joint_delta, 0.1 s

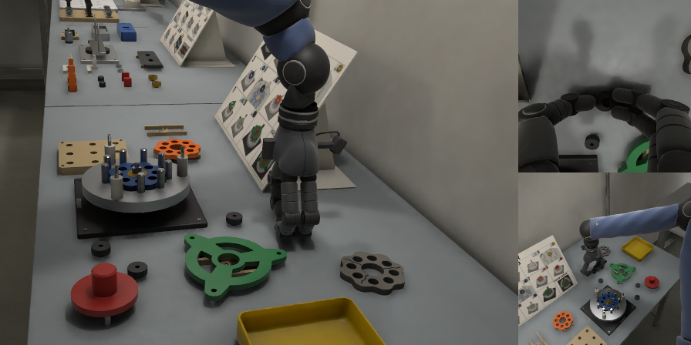R joints -23 129 6 99 -61 31 -129, 666 -662 3, 0 1 -100, -38 -92 -1, 24, tips 0 -25 158, 15 21 160, -15 21 160. Torso joints 411. Base. Camera 141 -1259 450, 56 72 -41, 81 -58 8

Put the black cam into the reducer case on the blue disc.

R500500500500500500500484t500503499i500499500m500499500 B500500500
